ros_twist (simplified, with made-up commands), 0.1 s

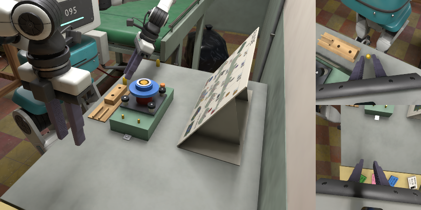R 469 -321 188, 0 0 -100, 99 17 0, 35. L 257 140 49, -34 -34 -88, -70 71 0, 28. Base. Camera 836 -555 577, -42 68 -61, 84 54 2

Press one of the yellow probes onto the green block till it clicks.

right_twist: {linear: {x: 0.000, y: 0.000, z: 0.000}, angular: {x: 0.00, y: 0.00, z: 0.00}}
right_gripper: {position: 0.035}
left_twist: {linear: {x: -0.025, y: -0.037, z: -0.077}, angular: {x: 0.00, y: 0.00, z: 0.00}}
left_gripper: {position: 0.028}
cmd_vel: {linear: {x: 0.000, y: 0.000}, angular: {z: 0.00}}
